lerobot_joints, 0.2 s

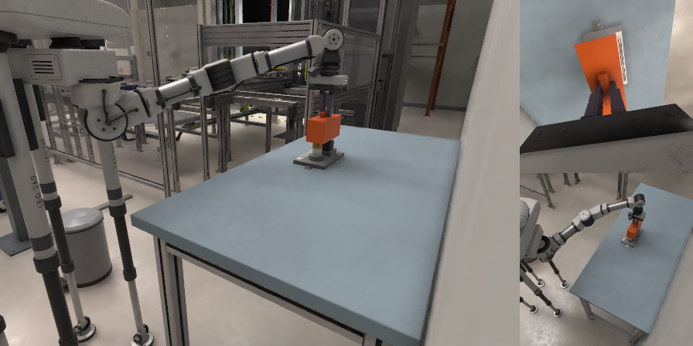R joints -48 106 82 38 86 107 119, 834 312 1024, 0 1 -100, -93 37 0, 13. Torso joints 553. Base. Camera 812 -753 1201, -17 92 -35, 98 19 1
{"j1.pos": -47.5, "j2.pos": 106.2, "j3.pos": 82.4, "j4.pos": 38.3, "j5.pos": 86.3, "j6.pos": 107.1, "j7.pos": 119.5, "grip.pos": 12, "t1.pos": 552.7, "forward.pos": 0.0, "left.pos": 0.0, "turn_left.pos": 0.0}

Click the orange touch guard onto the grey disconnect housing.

{"j1.pos": -49.8, "j2.pos": 104.0, "j3.pos": 82.5, "j4.pos": 43.0, "j5.pos": 86.3, "j6.pos": 105.1, "j7.pos": 117.7, "grip.pos": 0, "t1.pos": 552.8, "forward.pos": -0.2, "left.pos": 0.0, "turn_left.pos": 0.0}
